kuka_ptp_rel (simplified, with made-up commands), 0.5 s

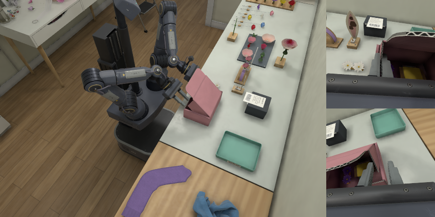R joints -34 -8 12 128 -68 52 89, 392 -115 160, 80 -4 -59, -14 -98 -13, 30. L joints -33 4 11 136 -107 53 120, 430 93 133, 93 2 -36, 4 -100 3, 2. Torso joints 296. Base. Camera 668 -806 1117, -30 50 -81, 88 46 -4

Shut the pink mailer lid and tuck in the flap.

R: PTP_REL {A1 4.72, A2 4.90, A3 -10.74, A4 -22.89, A5 38.04, A6 15.18, A7 -28.60}
L: GRIP(0.0)
